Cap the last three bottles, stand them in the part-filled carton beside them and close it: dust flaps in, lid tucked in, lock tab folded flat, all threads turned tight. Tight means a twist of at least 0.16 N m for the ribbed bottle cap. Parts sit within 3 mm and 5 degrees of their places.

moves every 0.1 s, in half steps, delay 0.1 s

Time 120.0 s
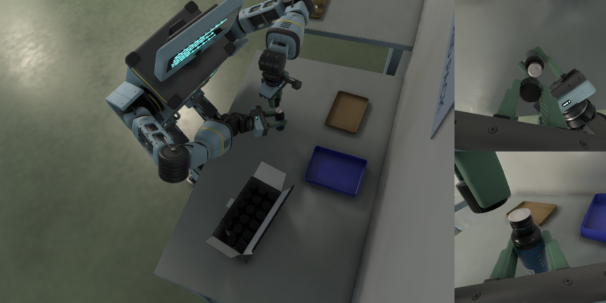C560 R509805450594526524525500403036e418755381 L501786453500600500435500424029e526738525

L505506494
L507506495
L507506495
L507506493
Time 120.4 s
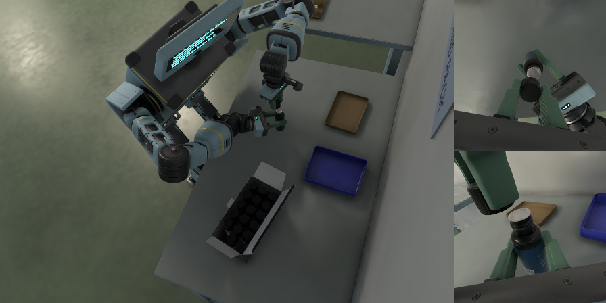C560 R509805450594526524525500403036e418755381 L501787452500600500435500424029e527738524

L505506492
L505506492
L507506495
L507506495
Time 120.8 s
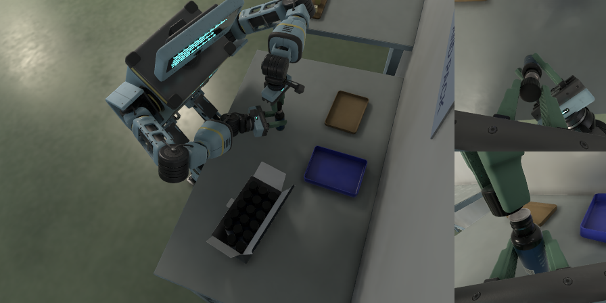C560 R509805450594526524525500403036e418755381 L502788450500600500435500424029e527739523

L505506494
L502508496
L500510498
L500510500
